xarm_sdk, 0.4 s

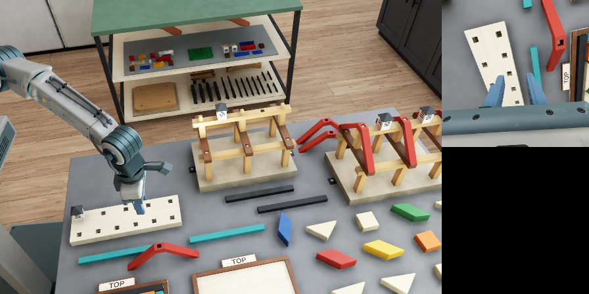R -248 -608 1000, -1 0 -100, -100 2 1, 34. Base. Camera -839 -801 1816, 69 -3 -73, -8 -100 -4
arm.set_servo_cartesian([-247.6, -607.6, 1000.1, 179.6, 0.1, -90.9])
arm.set_gripper_position(264)
base.move(0.0, 0.0, 0.0)

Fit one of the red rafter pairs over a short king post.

arm.set_servo_cartesian([-248.1, -606.9, 999.8, 179.6, 0.1, -90.9])
base.move(-43.9, -2.2, 5.7)
